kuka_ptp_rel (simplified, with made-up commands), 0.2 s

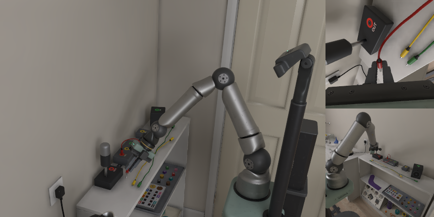R joints 33 31 47 117 22 9 35, 581 145 95, 45 46 -76, -64 -44 -64, 11. Torso joints 487. Camera 10 1392 1069, 29 -85 -44, -94 -33 3

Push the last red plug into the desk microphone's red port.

PTP_REL {A1 -0.33, A2 -1.63, A3 -1.45, A4 -1.05, A5 -3.64, A6 0.43, A7 -3.39}
GRIP(0.2)
